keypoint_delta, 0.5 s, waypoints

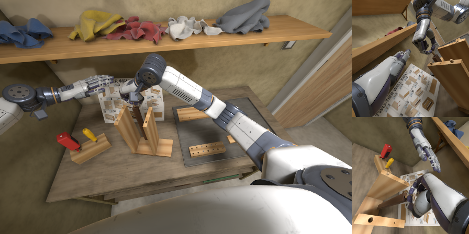R -184 401 385, -6 99 9, -95 -8 31, 0, tips 18 35 107, 19 53 108, 6 45 64, -10 42 57, -22 41 52. L -328 391 402, 43 84 33, -67 54 -52, 30, tips 56 -104 74, 27 -144 97, 4 -154 102, -18 -145 97, -40 -123 85. Base. Head -14 52. Camera 738, 0 79 61, 100 0 0

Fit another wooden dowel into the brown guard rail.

R494505482508494536508493536t500503499i501496498m500500501r500500500l500500500 L500500500502498502496503497t500500500i500501501r501501501 B500500500 E501500
